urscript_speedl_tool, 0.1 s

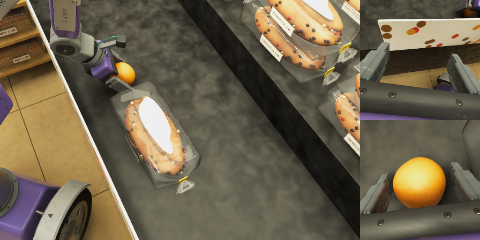R -125 781 607, 49 86 17, 32 0 -95, 94. L -520 603 766, 78 61 13, 19 -4 -98, 94. Camera 805, 3 86 52, 100 -4 0

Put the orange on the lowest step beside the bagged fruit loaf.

speedl(in_tool([0.030, 0.000, -0.051, 0.00, 0.00, 0.00]), a=5) # right
rq_move(1) # right
speedl(in_tool([0.000, 0.000, 0.000, 0.00, 0.00, 0.00]), a=5) # left
rq_move(0) # left
